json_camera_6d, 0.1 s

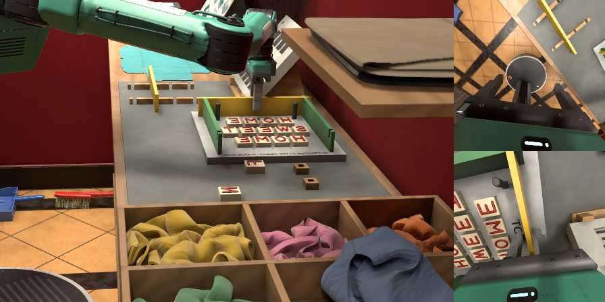R 74 -123 1898, -4 93 37, -15 -37 91, 30. L -372 -399 1938, -4 93 36, 73 27 -62, 110. Base. Camera 636, 4 -93 -37
{"right": {"position": [0.074, -0.123, 1.898], "rotation": [-0.987, 0.017, -0.160, -0.155, -0.373, 0.915], "gripper": 0.030}, "left": {"position": [-0.372, -0.399, 1.938], "rotation": [0.678, -0.239, 0.695, 0.734, 0.275, -0.621], "gripper": 0.110}, "base": [0.000, 0.000, 0.000]}

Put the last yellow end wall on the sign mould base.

{"right": {"position": [0.074, -0.125, 1.897], "rotation": [-0.987, 0.017, -0.161, -0.156, -0.374, 0.914], "gripper": 0.030}, "left": {"position": [-0.372, -0.398, 1.938], "rotation": [0.677, -0.240, 0.695, 0.734, 0.274, -0.621], "gripper": 0.110}, "base": [0.000, 0.000, 0.000]}
